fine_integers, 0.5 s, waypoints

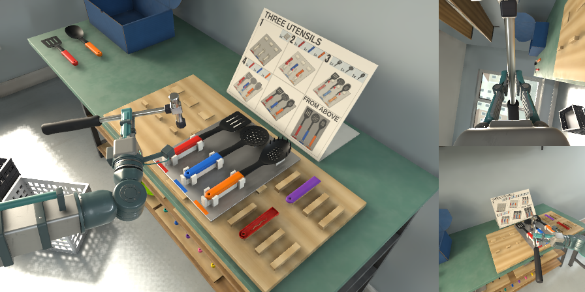R 689 70 188, 50 84 19, 19 11 -98, 13. Base. Camera 433 -600 776, 44 54 -71, 77 -63 0
68869,7008,18757,-13636,2984,-5362,1252,0,0,0

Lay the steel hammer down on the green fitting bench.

71098,11109,18567,-14996,2679,-5231,0,-15,0,0
